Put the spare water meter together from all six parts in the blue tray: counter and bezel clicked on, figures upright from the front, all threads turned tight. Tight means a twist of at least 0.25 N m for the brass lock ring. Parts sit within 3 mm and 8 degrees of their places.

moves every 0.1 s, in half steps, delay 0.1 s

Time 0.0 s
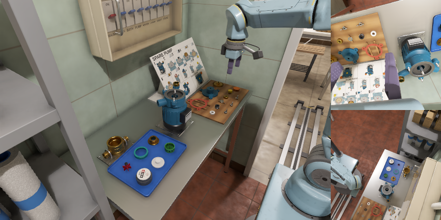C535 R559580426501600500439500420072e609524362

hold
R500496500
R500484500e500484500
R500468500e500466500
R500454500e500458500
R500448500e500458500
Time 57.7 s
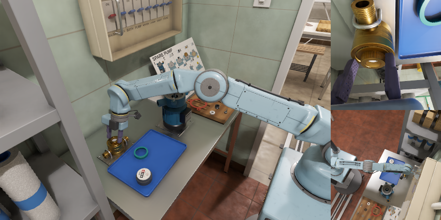C535 R446636393483595474584500446040e532570387

R488498494500584500500
R487498497500586500500
R487498497500588502500
R485498499502588501500
R486498501502590500500
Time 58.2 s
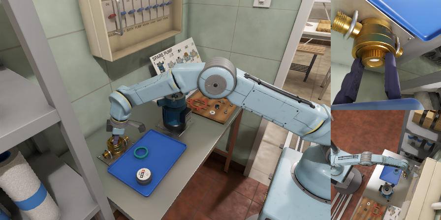C535 R443636391470595493520500402034e532559375

R487498505502590500500
R487498507502592500500
R488498509502596500500
R488498511502594500500
R492498510502580500500
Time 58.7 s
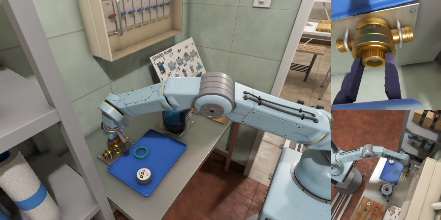C535 R440636392476595519437500422034e526565357

R494498512502570500500
R498498509502550500500
R499498504502524500500
R500498502500510500500
hold
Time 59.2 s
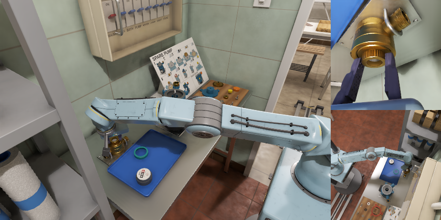C535 R438636394489595529407501464034e522580357

hold
R500498502500504500510
hold
hold
R502502500
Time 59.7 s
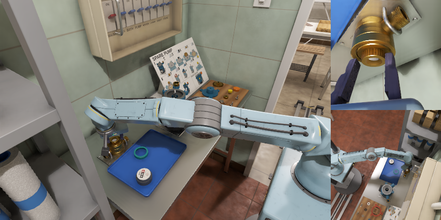C535 R438635394490595529406500465045e522581358

hold
R498502499
R497490497500496498500
R499472496500488500500
R506464490500478500500
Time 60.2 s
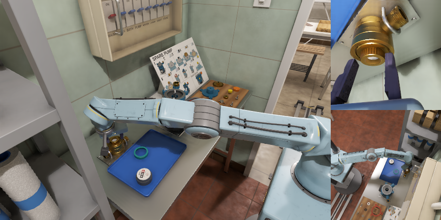C535 R438634393490595529407501464045e522582358

R516472480500470498500
R524482472500468498500
R527482467498466499528
R534488459497460497500
R545500446499452496500
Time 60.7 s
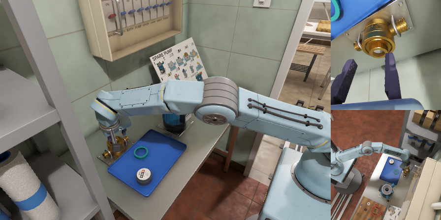C535 R443628387483596523421501438052e526562351

R555506436499448496500
R563508426497440495500
R570510420496432493500
R575512415496428493500
R573516417496430493500
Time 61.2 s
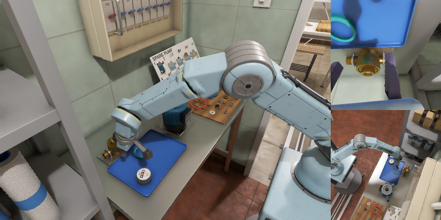C535 R460630367478597509468502405072e538540347

R563526428499446494500
R554536440499466496500
R538536458500486498500
R523528476
R508516490
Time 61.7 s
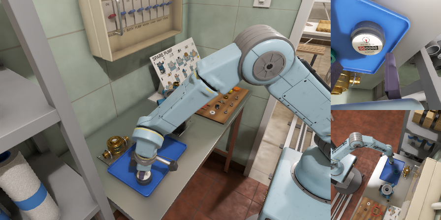C535 R474638351479598500504501400072e544532347

R502506500
hold
hold
R499514502
R499530504
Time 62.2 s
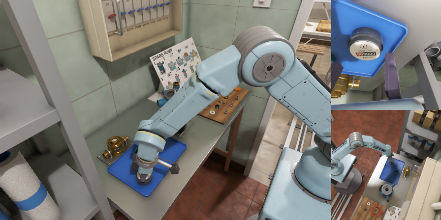C535 R475639351479598500503501400072e544533347

R499536504
R500534502
R500528500
R500520500
R500510502
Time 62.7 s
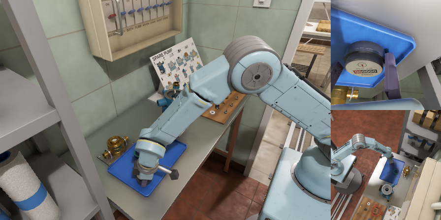C535 R475648351479598500503501400072e540538347

hold
hold
R500498500500498500460
R500500500500498500460
R500500500500500500460
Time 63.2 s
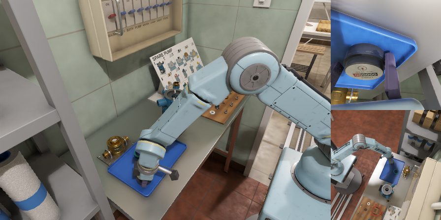C535 R475648351479598500504501400068e539538348

R500500500500502500460
R500500500500500500490
R500500500500500500490
R500496500500500500490
R500482500
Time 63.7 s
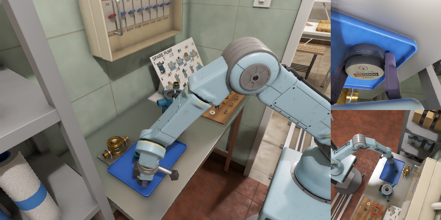C535 R475649351479598500504501400057e539538348

R500464500500502500500
R497442503500504500500
R488428511500504500500e527470494
R467440534500510500500e509492504
R444462558500516500500e486518518
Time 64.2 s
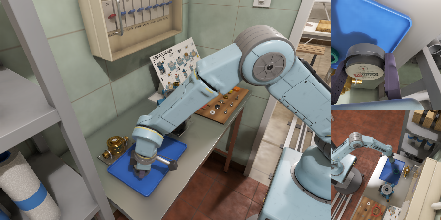C535 R473635353479598501501501400057e544533347

R431478573500520500500e469536528
R429482574500520500500e466546529
R429486574498518500500e462556531
R431488573500518500500
R436492570500522500500
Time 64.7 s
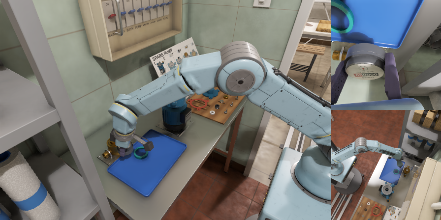C535 R454629373480598504483500402057e537543354

R442498561500526502500
R452502550500528502500
R462504540500526500500
R474504529500520500500
R482504519500514502500
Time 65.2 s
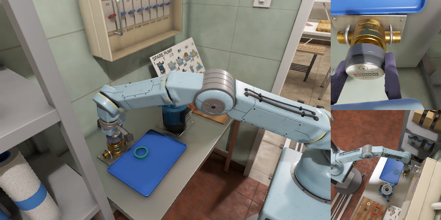C535 R441629387482598509460501409057e527562360

R492502508
R499504502
R500502500
hold
hold
R500508498500498500500
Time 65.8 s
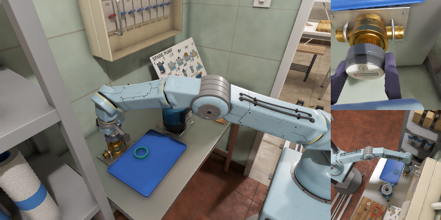C535 R439630389481598510456501410057e526567362

R501514498500496500500
R502518500
R500514500
R500514500
R500516500
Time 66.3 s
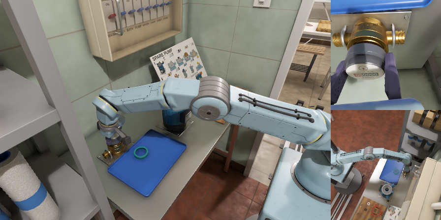C535 R439633388481598509457501410057e526568362

R500516500
R500516500
R500520500
R500526500
R500526500
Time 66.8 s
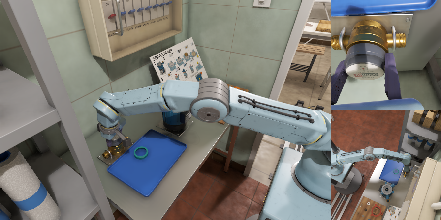C535 R439635389481598511457502410057e525569362

hold
R502516500
R502508500
R502504500
R502500500
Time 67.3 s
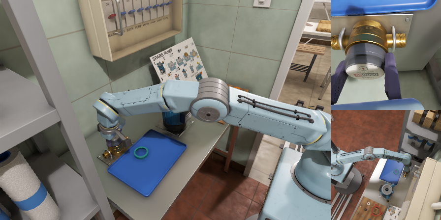C535 R439635389481598510458501409057e525568362

hold
hold
R502498500
R502496500500500500500
hold
hold
hold
R500498500
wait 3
R500500500500500500515
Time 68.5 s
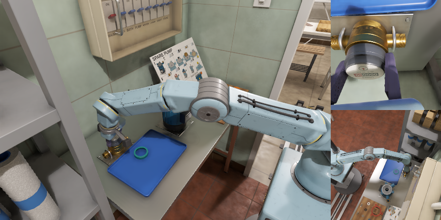C535 R439635389481598510458501409057e525568362

hold
hold
hold
R502500500
R499498496
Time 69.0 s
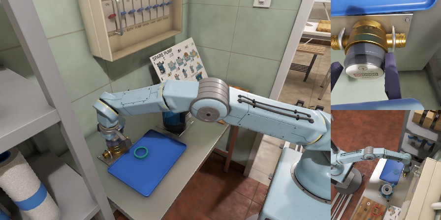C535 R439635388481598510458501409072e525568362

R499492494
R499478496
R504460499
R516442496500496500500
R531446491500492500500
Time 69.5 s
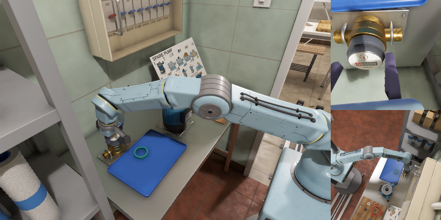C535 R440629388481598510458501409072e526566361

R548474487500490500500
R560504484500486498500
R567518480498484499500
R575534479498484499500
R574550481500486498500
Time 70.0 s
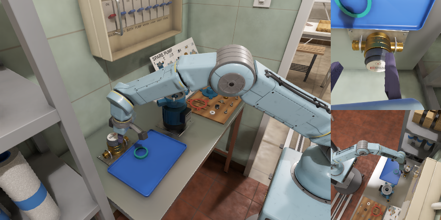C535 R455627383480598507470500405072e535546358

R556562485500492500500
R537560489
R523548495
R514530497
R506512499
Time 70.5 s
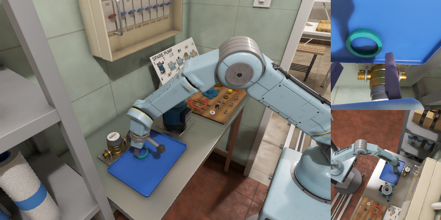C535 R467641380480598506475500403072e538541359

hold
hold
R499510502
R499522504
R499528504
R501524504
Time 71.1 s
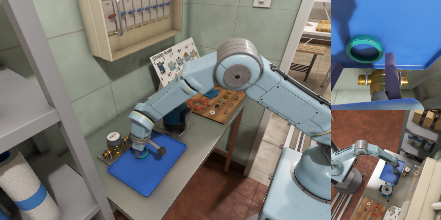C535 R467644380480598505475500403072e537543359

R500520502
R500516502
hold
hold
R500500500500500500460
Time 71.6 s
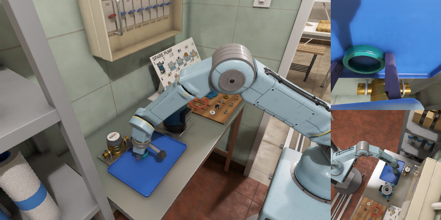C535 R467649381480598505475500403072e536546360

R500500500500500500460
R500500500500500500460
R500500500500500500460
R500500500500500500490
R500500500500500500490
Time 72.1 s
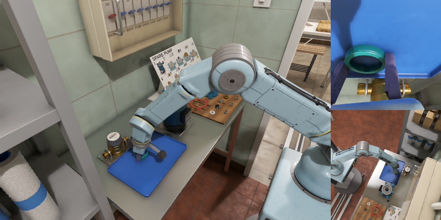C535 R467649381480598506475500403059e536546360

R500498500500500500490
R500484500
R500466500
R500444500
R496428501
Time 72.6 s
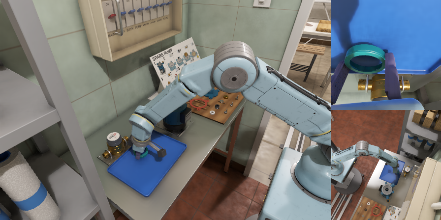C535 R467645381480598506475500403058e537544360

R479422505
R455428510
R430446516
R419466521
R419486523
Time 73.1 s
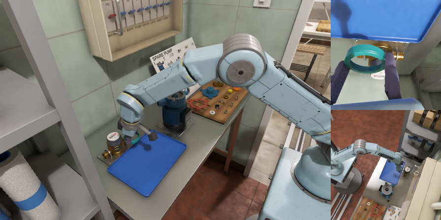C535 R458626383480598506474501403058e538542360

R429500521500498500500
R448504514
R467506508
R482504504
hold
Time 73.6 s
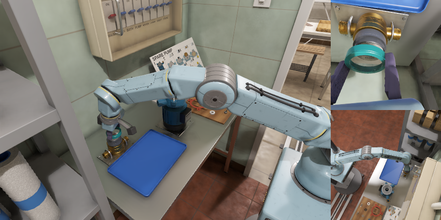C535 R441625388480598506475501403058e529560364

R500502500
hold
hold
hold
R500506500
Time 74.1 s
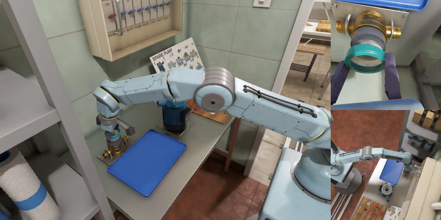C535 R441626388480598506475501403058e528562364

R500514500
R500518500
R500518500
R500516500
R500516500
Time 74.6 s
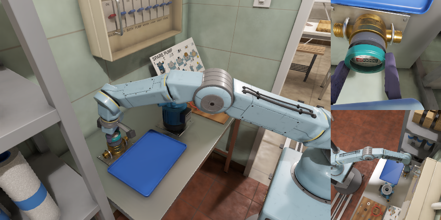C535 R441629388480598506475501403058e528563364

R500518500
R500518500
R500522500
R500528500
hold
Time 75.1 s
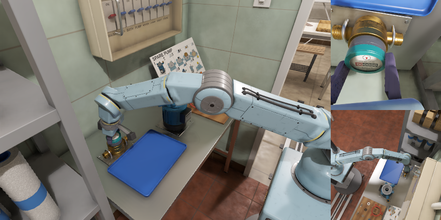C535 R441631388480598507475502403058e527564364

hold
R501518498
R501510498
R502504500
R502502500
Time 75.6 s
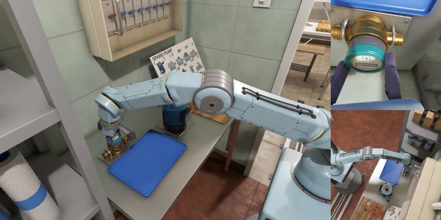C535 R440631388480598507475501403058e527564364

hold
hold
R501498498
R501496498
hold
hold
hold
R500500500500500500500
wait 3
R500500500500500500514
hold
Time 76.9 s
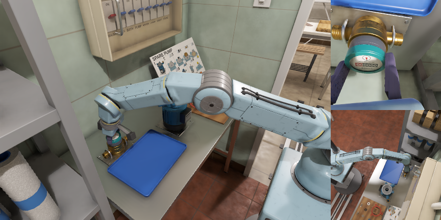C535 R440631388480598506475501403058e527564364

hold
hold
R500498498
R499498496
R499490494
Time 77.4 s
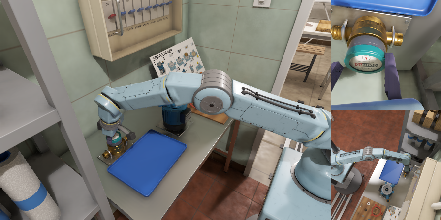C535 R440631388480598506475501403072e527564364

R499474496
R507456496
R525440494
R544436488
R564446483498502500500
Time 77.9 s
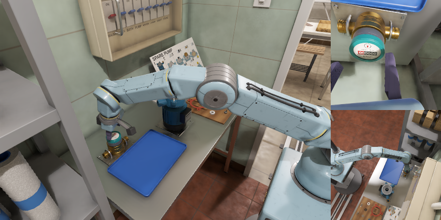C535 R443622386480598506475501403072e530557363

R568468482
R553480488
R531488491
R513496495
R504500499
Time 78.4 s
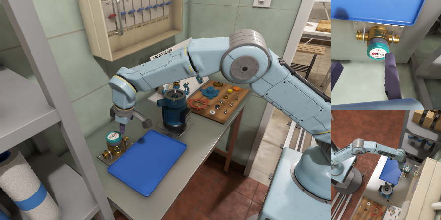C535 R457613383479598506474500403072e541537359

hold
hold
hold
hold
hold
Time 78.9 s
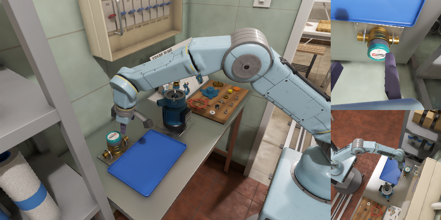C535 R457613382480598506474500403072e541537359

hold
hold
hold
hold
hold
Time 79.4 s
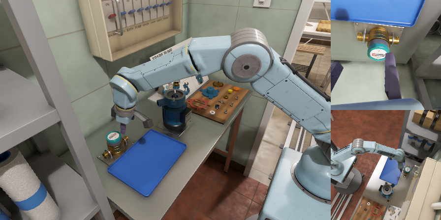C535 R457613382480598506475500403072e541537359

done
